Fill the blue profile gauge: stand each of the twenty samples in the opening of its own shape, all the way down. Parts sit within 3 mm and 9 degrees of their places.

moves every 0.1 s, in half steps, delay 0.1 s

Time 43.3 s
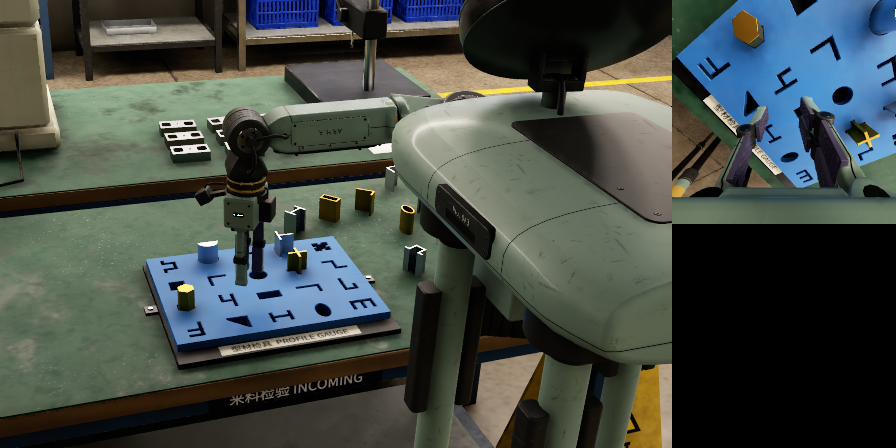C526 R472693597500600501522499598040e561631612

R633500527499504498500
R630500526499506498500e631518467
R630502526499506498500
R633502527499504498500
R633500527499504498500
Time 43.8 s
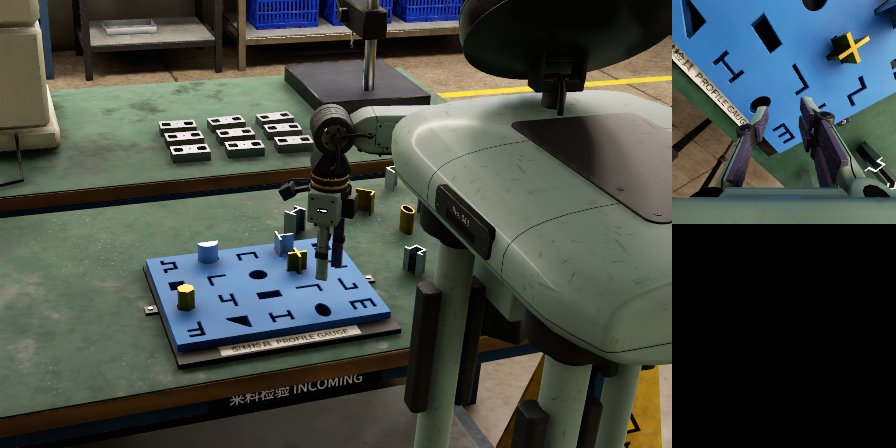C526 R506693604500600501527499596040e597634604

R632500525497506499500
R630500526499506498500
R630500526499504498500
R631500528499504498500
R631502528499506498500
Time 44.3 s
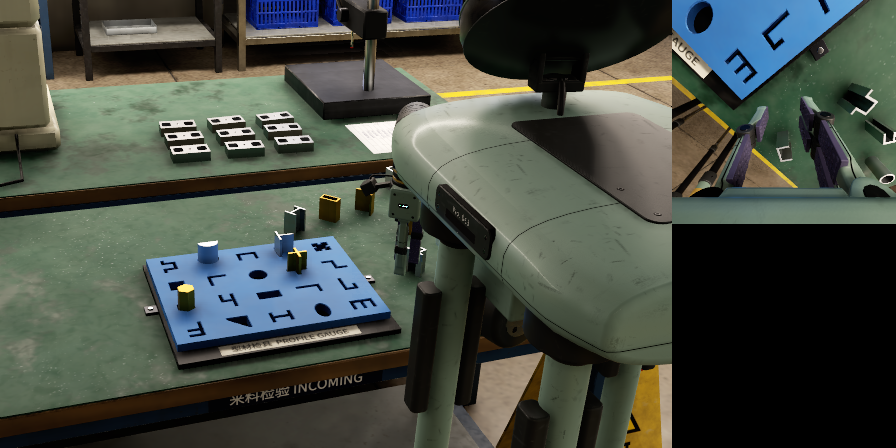C526 R540693611499600501531500595040e626640584

R631500528499506498500
R633500527499506498500
R630500526e540494410
R630500526501504497500e531486415
R633500527501506497500e524496427
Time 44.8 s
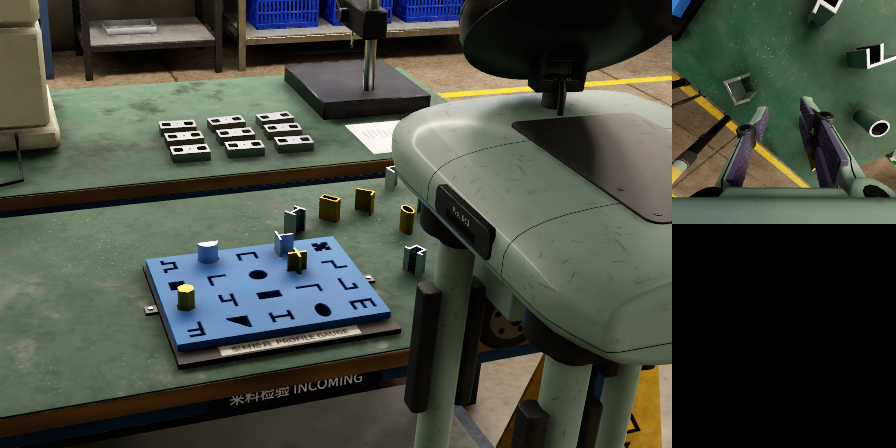C526 R574693618499600500535501594040e642646560

R633500527500506500500
R631500528500506500500
R625500526
R616502524501504497500e504494473
R593504520501504497500e500474478
